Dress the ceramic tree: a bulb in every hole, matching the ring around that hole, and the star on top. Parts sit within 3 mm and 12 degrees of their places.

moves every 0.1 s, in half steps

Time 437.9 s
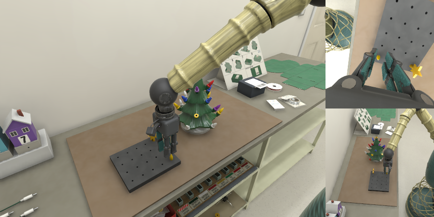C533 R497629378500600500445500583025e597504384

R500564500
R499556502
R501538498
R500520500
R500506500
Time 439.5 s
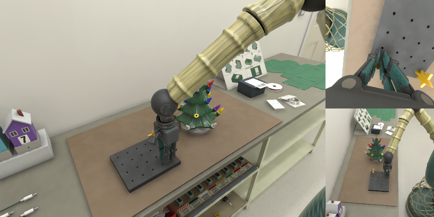C533 R497635379500600501445499583012e593506385

R518432516512502496500
R532426531519500496500
R545426544527498496500
R557432556532500495500
R563442565533500493500e536448430
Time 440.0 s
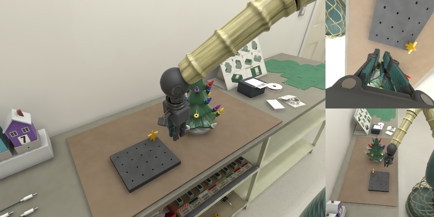C533 R508616390503597523445482581012e603492371

R565462576534500491500e527458436
R565478580536500492500e513464439
R554490571530500494500e499474447
R542498556524500496500e490482457
R528504537517500497500e486490470
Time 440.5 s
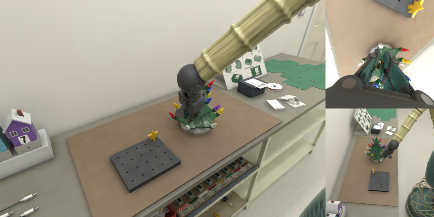C533 R523612408507588547443465575012e607484358

R515504521511500498500
R506504509
hold
hold
hold
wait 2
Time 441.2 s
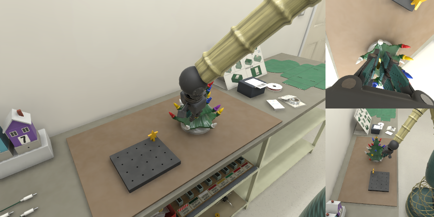C533 R524612410508586550443463573012e606483355

R502502504
R505506508
R505508508
R503508507
R501508506
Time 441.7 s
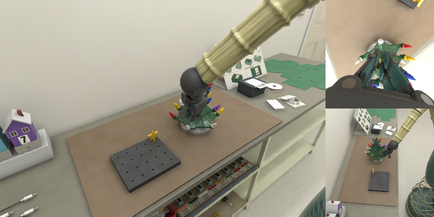C533 R525614412508586550443463573012e605484356

R501508506
R501508506
R501510506
R501510506
R499508504
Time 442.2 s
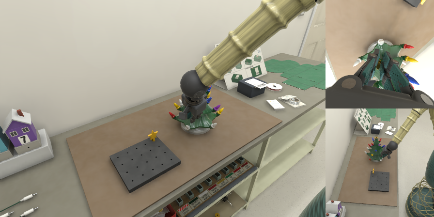C533 R525617413508586550443463573012e604485357

hold
hold
R500502500500500500513
hold
hold
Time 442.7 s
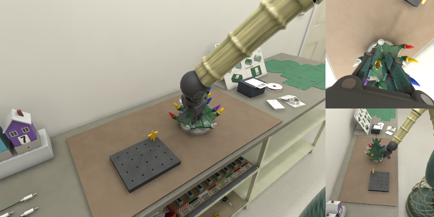C533 R525617413508586550443463573025e603485357

hold
R499492497
R498480489
R491466480497500501500
R479456474492500502500
R461458472487500501500e522506524
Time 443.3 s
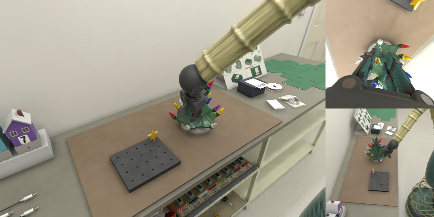C533 R523610409507588548443464574025e607483356

R442468476482500502500e506518542
R425482482478500505500e489530557
R414498489473500504500e472542568
R411516497473500504500e460556576
R409528505472500506500e453564579
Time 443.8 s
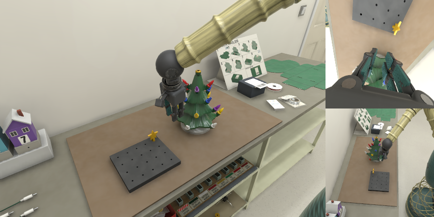C533 R503607405505596528444479580025e603492371

R412536507472500506500e451570575
R415544506472500506500e447576573
R423546505475500505500
R439542506480500506500
R458532502485500505500
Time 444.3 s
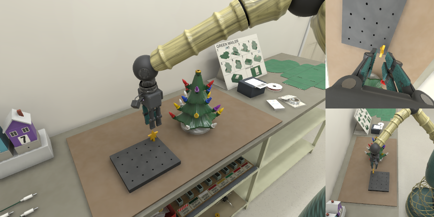C533 R482618407501600505445497583025e590511389

R476518501491500503500
R486510500
R496504499499500502500
hold
R500500500
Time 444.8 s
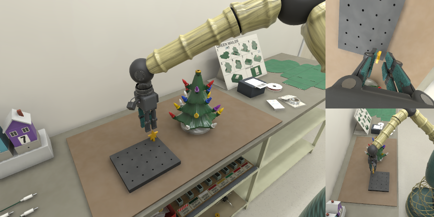C533 R479620407500600500445500584025e588515392

hold
hold
hold
hold
R501526498
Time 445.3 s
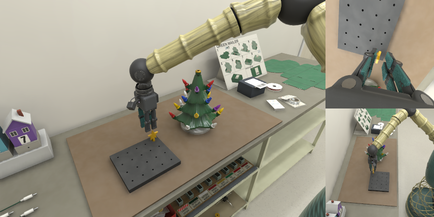C533 R478621407500600500445499584025e588515392

R501554498
R500568500498502499500
R500560500e484526513
R501542498500500500500e491518511
R501522498e494510506
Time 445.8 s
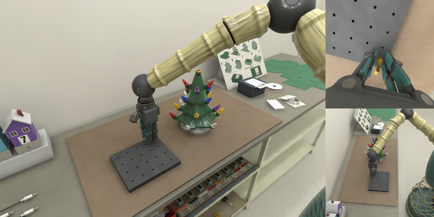C533 R479635407500600500446500584025e584521394

hold
R500502500
R500500500500500500475
hold
hold
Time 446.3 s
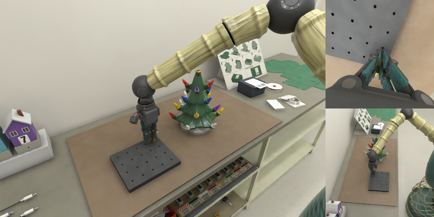C533 R479636407500600500446500584007e583521395

hold
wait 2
R500484500
R500464500
R507442504
R514428507
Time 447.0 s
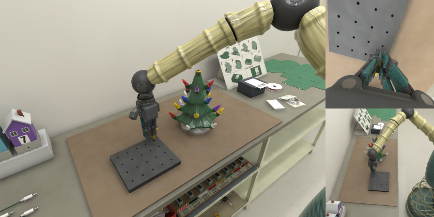C533 R479629407500600500446500584007e586518393

R525416514
R533410519e553466496
R542410523e560468499
R548412529e562468497
R551414528e563470495
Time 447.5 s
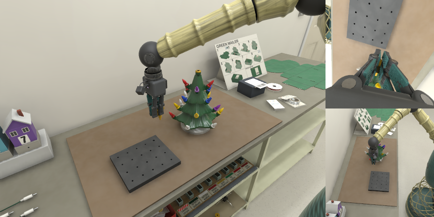C533 R489606413500600500446500584007e600509392

R551414528e561472494
R551414528e559476493
R551414531e558478492
R553416532e556480491
R555418533e555482493
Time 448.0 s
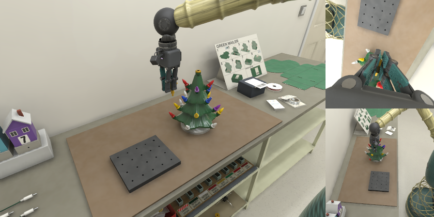C533 R503583421500600500445500584007e617502390

R559422534e557484494
R563428536e557486494
R568440539e559490498
R570456539e559496500
R562472533e551500502
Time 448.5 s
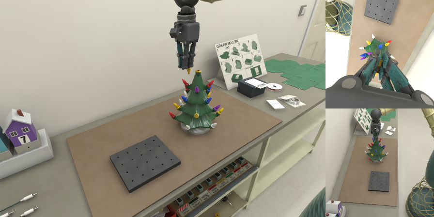C533 R519566430500600500446500584007e633499389

R549484527e539502502
R531494518e525502502
R515498510e513500502
R507498504e504500501
Re503500499
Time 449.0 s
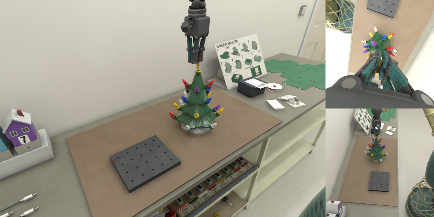C533 R529563436500600500445500584007e639500390

hold
hold
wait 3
R499504502
R501508506
R502508508
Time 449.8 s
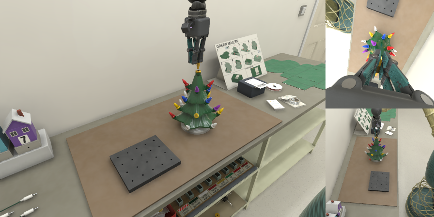C533 R529564436500600500446500584007e639500390

R502508508
R501508506
R501508503
R499510502
R500512500
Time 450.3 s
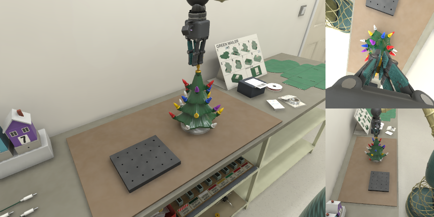C533 R529567438500600500446500584007e639501391

R500512500
R498510499
R498510499
R500510500
hold
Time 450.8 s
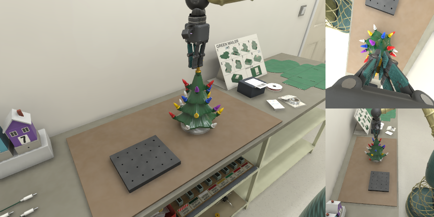C533 R529569438500600500446500584007e639501392

R500502500
hold
R498500499
hold
hold
R498500499
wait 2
R498500499502502501517
hold
R498500499500500500500
